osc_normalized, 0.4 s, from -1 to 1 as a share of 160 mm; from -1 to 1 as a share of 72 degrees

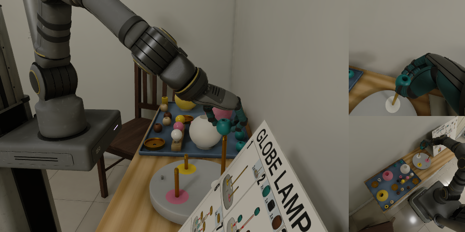R 521 -156 191, 11 46 -88, 97 -24 0, 25, tips 13 20 104, 18 57 105, 3 58 105. Base. Camera 479 -659 410, -12 92 -38, 99 12 -3

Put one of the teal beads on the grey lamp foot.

[0.012, 0.019, -0.044, 0.000, 0.000, 0.000, 0.75, 0.000, 0.000, 0.000, 0.000, 0.000, 0.000, 0.000, 0.000, 0.000, 0.000, 0.000, 0.000]
